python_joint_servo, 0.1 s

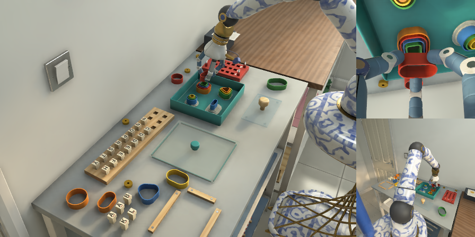R joints -19 39 -21 92 28 41 -71, 618 62 83, 21 10 -97, 55 81 21, 35, tips 0 -25 146, 23 12 146, -21 13 147. Torso joints 560. Base. Camera 132 1190 864, 37 -68 -64, -87 -49 2
arm.servo_j([-0.332, 0.684, -0.368, 1.610, 0.495, 0.713, -1.244])
arm.gripper.move(0.035)
arm.move_thumb(0.000, -0.025, 0.146)
arm.move_index(0.023, 0.012, 0.146)
arm.move_middle(-0.021, 0.013, 0.147)
torso.move(0.560)
base.move(0.000, 0.000, 0.000)

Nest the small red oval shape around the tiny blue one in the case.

arm.servo_j([-0.449, 0.601, -0.364, 1.761, 0.490, 0.650, -1.263])
arm.gripper.move(0.020)
arm.move_thumb(0.000, -0.023, 0.145)
arm.move_index(0.019, 0.011, 0.145)
arm.move_middle(-0.016, 0.009, 0.145)
